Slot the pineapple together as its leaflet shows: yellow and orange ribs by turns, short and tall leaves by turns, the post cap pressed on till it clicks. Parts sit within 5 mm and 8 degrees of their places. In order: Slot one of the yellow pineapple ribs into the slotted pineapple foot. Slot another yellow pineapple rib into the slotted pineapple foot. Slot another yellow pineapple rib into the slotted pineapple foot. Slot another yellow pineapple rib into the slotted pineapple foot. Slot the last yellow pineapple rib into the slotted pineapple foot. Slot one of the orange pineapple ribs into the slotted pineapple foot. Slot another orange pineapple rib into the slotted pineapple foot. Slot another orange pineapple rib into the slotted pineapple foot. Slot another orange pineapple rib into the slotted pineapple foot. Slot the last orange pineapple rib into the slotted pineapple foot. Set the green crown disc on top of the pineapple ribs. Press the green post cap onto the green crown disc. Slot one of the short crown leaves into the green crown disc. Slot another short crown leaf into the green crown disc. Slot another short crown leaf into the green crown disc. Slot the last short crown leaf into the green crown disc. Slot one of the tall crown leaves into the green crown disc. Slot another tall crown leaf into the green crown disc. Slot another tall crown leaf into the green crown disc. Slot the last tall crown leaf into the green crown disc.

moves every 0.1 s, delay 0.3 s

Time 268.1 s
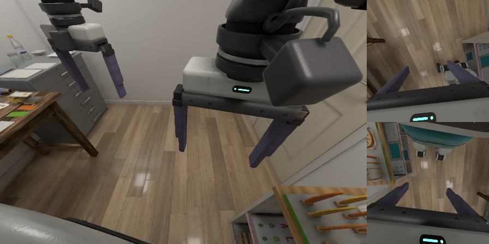C544 R514558285500600500403500526128e587502270 L434556340500600500597500474128e389493280 E515544

B532500500
B524500500
B516500500
B508500500
B502500497
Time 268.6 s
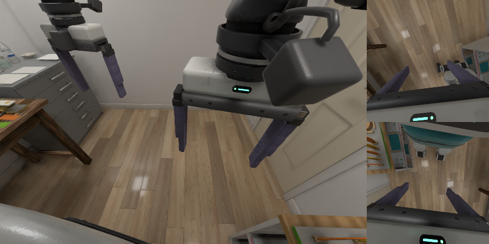C544 R514558285500600500403500526128e587502270 L434556340500600500597500474128e389493280 E515544

B499500490
B499500480
L501500501 B500500471
L502500501 B501500462
R501500500 B501500454
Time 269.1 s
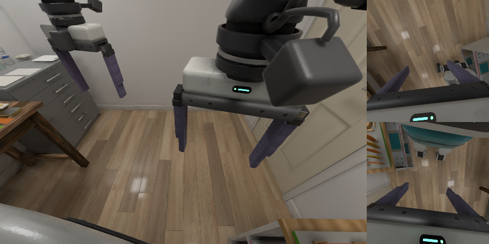C544 R514558285500600500403500526128e587502271 L435556340500600500597500474128e388493279 E515544

B500500447
B500500441
B500500435
B500500430
L501500500 B500500426
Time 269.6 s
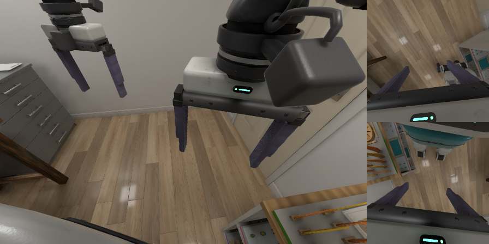C544 R515558285500600500403500526128e587502270 L435556340500600500597500474128e389492280 E515544

L501500500 B500500424
B500500422
B500500421
B500500422
B500500424
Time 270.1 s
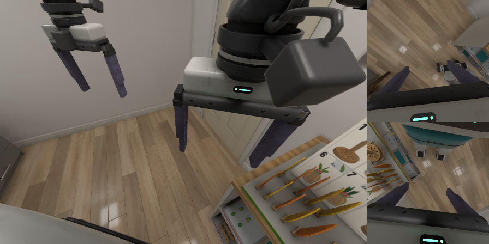C544 R515558285500600500403500526128e587502270 L435556340500600500597500474128e390492281 E515544

B500500427
B500500430
B500500435
B500500441
B500500448
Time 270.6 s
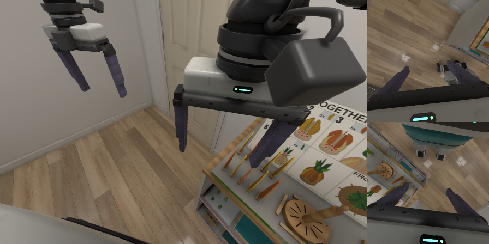C544 R515558285500600500403500526128e587502270 L435556340500600500597500474128e390492281 E515544

L499500500 B500500455
B500500463
B500500472
L499500500 B500500481
B500500490
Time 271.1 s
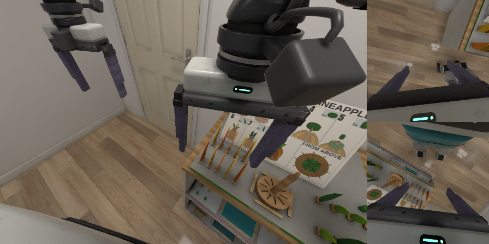C544 R514558285500600500403500526128e587502270 L435556340500600500597500474128e389492281 E515544

R499500500 L499500499
hold
hold
hold
hold
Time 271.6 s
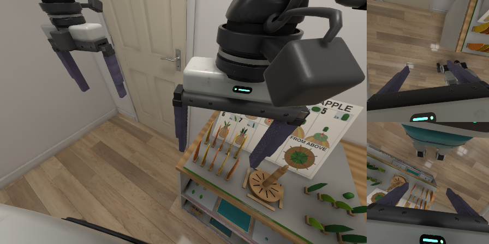C544 R514558285500600500403500526128e587502270 L435556340500600500597500474128e389493280 E515544

E491502
E468508
E436516
E409522
E398525
E407522
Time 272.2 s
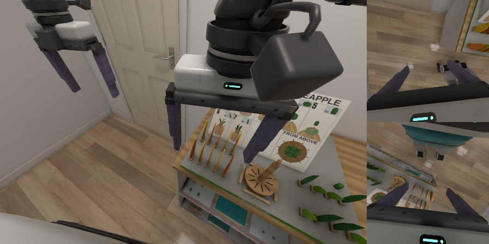C546 R508558287500600500401500514128e582502281 L422555332500600500599500486128e384492267 E508546

E436515
hold
hold
hold
hold
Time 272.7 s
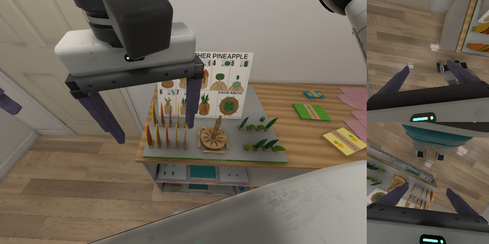C552 R482556287500600500404500471128e552500313 L386553292500600500596500529128e378490217 E483552

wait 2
R502500507500501500460
R504500517500503500460
R508500532500505500460
R511501544500507500500
R512505551500508500460
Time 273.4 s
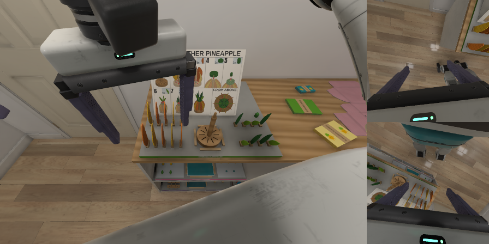C552 R482556289500600500404500471128e553501314 L385553290500600500595500531128e379490216 E482552

R512511554500508500460
R513524555501508500460e517516505
R513536555501508500460e515518505
R513545555501509500471
R512550552501508500500
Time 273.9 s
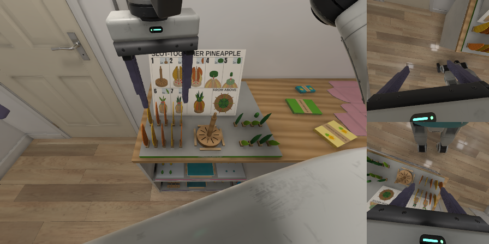C552 R488559315500600499401500484065e563508317 L385553290500600500595500531128e379490216 E482552

R510549540501506500500
R507544528501504500500
R502533515502502500500
R500521505
R499509500
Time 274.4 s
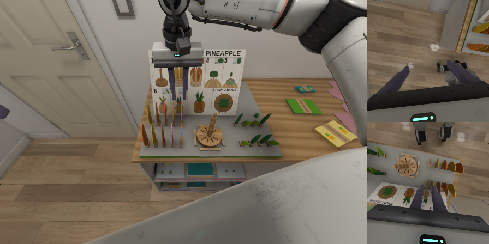C552 R495585341500600499400500499025e567522320 L385553290500600500595500531128e379490215 E482552

hold
hold
hold
hold
hold
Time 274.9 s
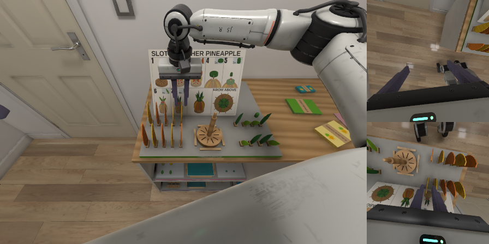C552 R495592344500600500400500500025e567525321 L385553290500600500595500531128e379490216 E482552

hold
R500505499
R500510499
R500517499
R499522499
R500521499
R500515500
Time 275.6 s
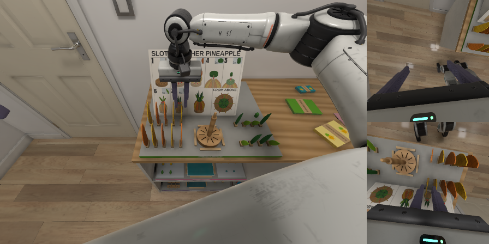C552 R495597344500600500400500500025e567527321 L385553290500600500595500531128e379490216 E482552

R500508500
hold
hold
hold
hold
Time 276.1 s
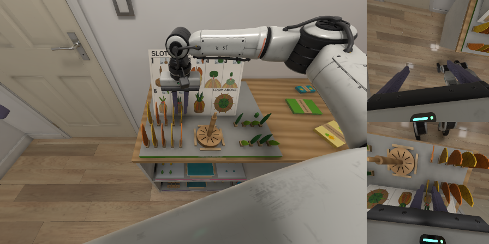C552 R495604343500600500400500500025e567530321 L385553290500600500595500531128e379490216 E482552

hold
hold
R500500500499501500475
hold
R500500500500500500500
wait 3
R500495500
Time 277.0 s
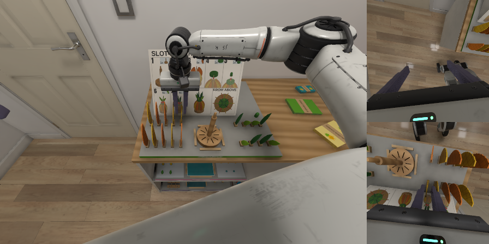C552 R495603343500600500400500500003e567530321 L385553290500600500595500531128e379490216 E482552

R500487500
R501481501
R501478500
R503483497500503500500
R508492492500510500500
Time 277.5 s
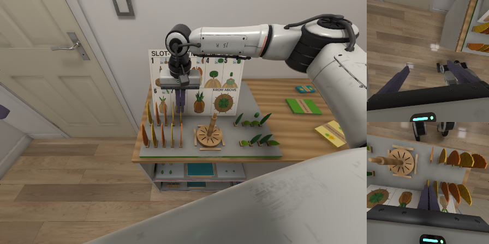C552 R495600343500600500400500500002e567528321 L385553290500600500595500531128e379490216 E482552

R518498482500521500500e520495496
R529500470500534500500e533495492
R536500463499542500500e541495488
R538501461498545500500e542496485
R532500467499539500500
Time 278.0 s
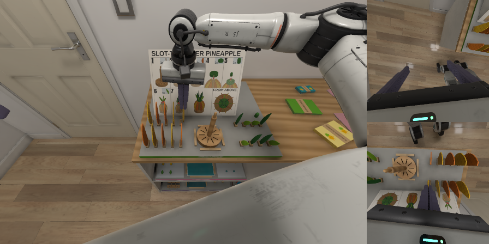C552 R501594338500600501403500524002e577524318 L385553290500600500595500530128e379490215 E482552

R522501477499527499500
R512503487499515499500
R505508495
R501509499499501500500
hold
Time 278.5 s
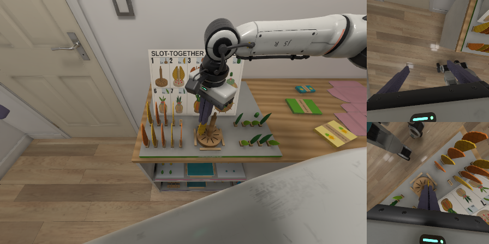C552 R517594321500600501439499579002e592523312 L385553290500600500595500531128e378490216 E482552

hold
hold
hold
hold
hold
hold
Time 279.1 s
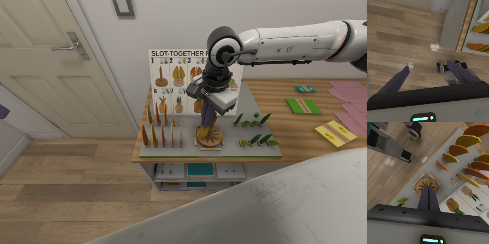C552 R518597320500600500441500581002e593525312 L385553290500600500595500530128e379490216 E482552

R500501500
R500503499
R500504499
R500504500
R500504500
R500505500
R501505500
R500504500
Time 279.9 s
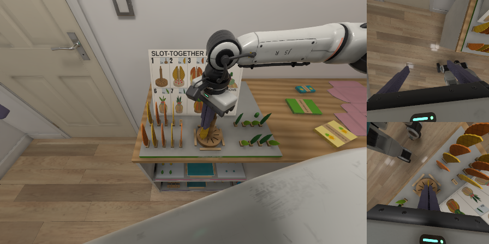C552 R518599320500600500441500581002e593525312 L385553290500600500595500531128e379490216 E482552

R500504500
R500505500
R500504500
hold
hold
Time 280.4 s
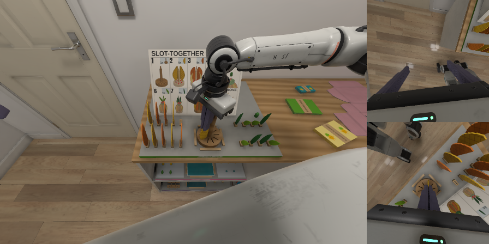C552 R518601320500600500441500581002e593527313 L385553290500600500595500531128e379490216 E482552

R500500500500500500510
hold
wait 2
R500496500
R500489500
R500481500500500500513
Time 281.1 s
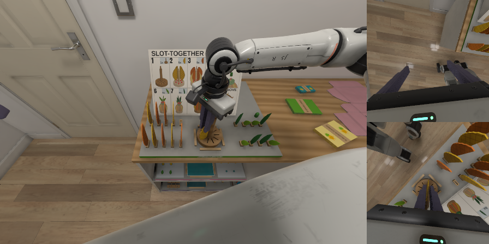C552 R518601320500600500441500581012e593527313 L385553290500600500595500531128e379490216 E482552

R500474500
R495475499500496500500
R487486498500489500500
R474495496500478500500e473494511
R460499493500466500500e460495515
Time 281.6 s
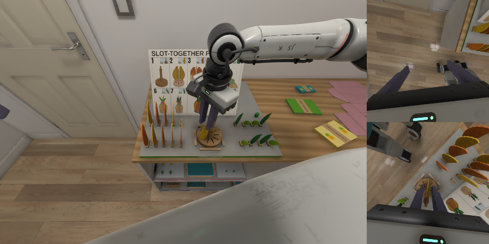C552 R518592320500600500441500580025e592523312 L385553290500600500595500531128e379490216 E482552

R451500492500459500500e450498516
R449501491500457500500e449500513
R457503492500463500500
R469507495500474501500
R482515498500485501500
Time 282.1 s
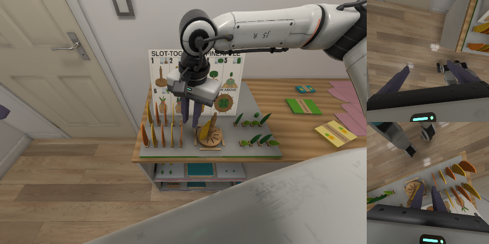C552 R498590317500600500406501535025e570521320 L385553290500600500595500531128e379490216 E482552

R493526499501494501500
R499529500
R500523500500500501500
R501514500
hold
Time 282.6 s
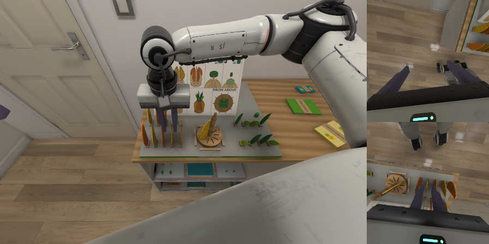C552 R486599315500600500400500500025e560527321 L385553290500600500595500530128e379490216 E482552

hold
hold
hold
hold
hold
hold
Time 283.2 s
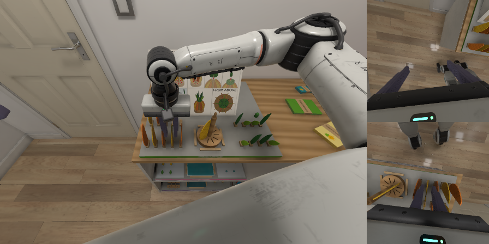C552 R486604315500600500400500500025e561529322 L385553290500600500595500531128e379490216 E482552

R500500500500500500475
hold
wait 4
R500496500
R500488500
R500473500
